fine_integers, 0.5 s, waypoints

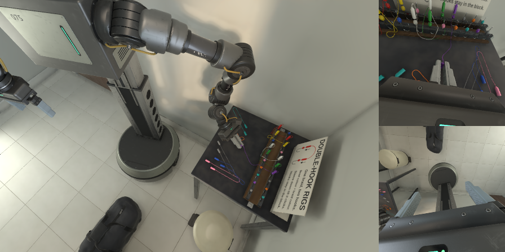R 313 -47 1188, 0 0 -100, 0 -100 0, 110. L 99 688 820, 39 69 -60, 87 -49 1, 8. Base. Camera 524 557 1689, -47 -15 -87, -25 97 -3
31293,-4706,118832,31411,-15,9,11000,9874,68769,81992,-21298,-12551,-10676,797,0,0,0

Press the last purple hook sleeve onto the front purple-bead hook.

31322,-4715,118802,31416,-15,5,11000,17955,70546,89019,-21295,-12535,-10691,508,1,1,0
